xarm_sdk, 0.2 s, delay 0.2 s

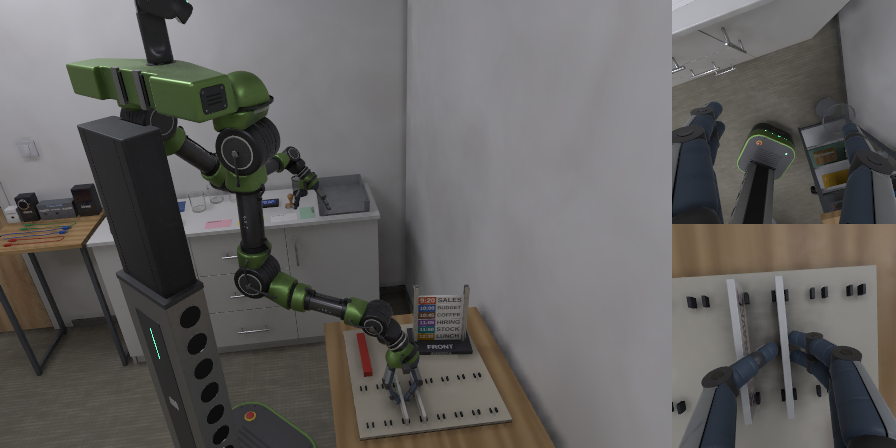R 182 -587 838, -29 -17 -94, -71 70 9, 12, tips 0 -15 145, 12 13 147, -12 14 147. L 714 221 972, 7 -1 -100, 39 -92 3, 126, tips 0 75 145, 12 -74 147, -12 -74 147. Base. Camera -591 -1088 1870, 65 59 -47, 64 -76 -6
right.set_servo_cartesian([181.8, -586.5, 837.7, 174.7, -19.0, -132.9])
right.set_gripper_position(78)
right.move_thumb(0.0, -15.4, 145.1)
right.move_index(11.5, 13.0, 146.9)
right.move_middle(-11.5, 13.6, 146.7)
left.set_servo_cartesian([714.3, 221.4, 971.5, 178.2, -3.3, 23.0])
left.set_gripper_position(850)
left.move_thumb(0.0, 75.2, 145.4)
left.move_index(11.5, -74.1, 146.5)
left.move_middle(-11.5, -74.1, 146.5)
base.move(0.0, 0.0, 0.0)

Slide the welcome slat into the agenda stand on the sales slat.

right.set_gripper_position(0)
right.move_thumb(0.0, -10.1, 146.1)
right.move_index(11.5, 4.7, 147.0)
right.move_middle(-11.5, 6.1, 146.7)
left.set_servo_cartesian([714.3, 221.5, 971.5, 178.3, -3.3, 23.0])
